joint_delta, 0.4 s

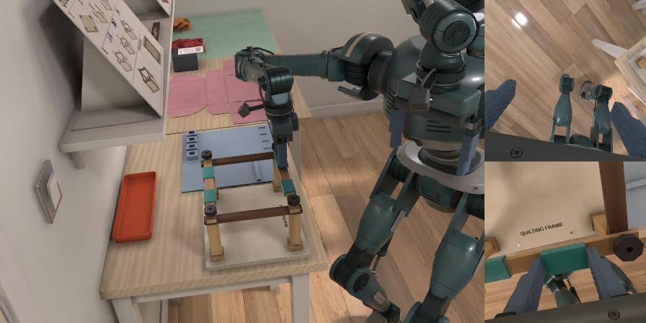R joints 88 56 -73 122 97 -103 102, 374 -216 168, 0 1 -100, -58 -81 0, 49. L joints 144 33 -119 78 -48 104 -141, 450 214 398, 0 0 -100, 0 -100 0, 110. Torso joints 332. Base. Camera 1086 547 840, -51 -66 -55, -76 65 -8

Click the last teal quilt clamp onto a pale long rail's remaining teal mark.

R487503494505486512499490 B500500500
